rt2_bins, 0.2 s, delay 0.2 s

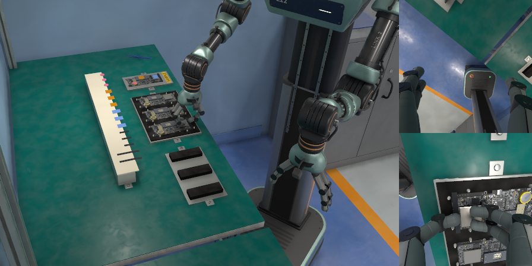R 247 -327 17, 10 -7 -99, 81 -57 12, 13, tips 0 -16 129, 12 14 130, -12 14 131. L 514 216 202, 0 0 -100, 0 -100 0, 126, tips 0 75 145, 12 -74 147, -12 -74 147. Base. Camera 1338 431 1004, -67 -42 -61, -56 83 4

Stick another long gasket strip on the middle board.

0 151 128 138 128 130 160 230 128 128 128 128 128 128 128 128 128 128 128 128 128 128 128 0 128 128 128 128 128 128 128 128 128 128 128 128
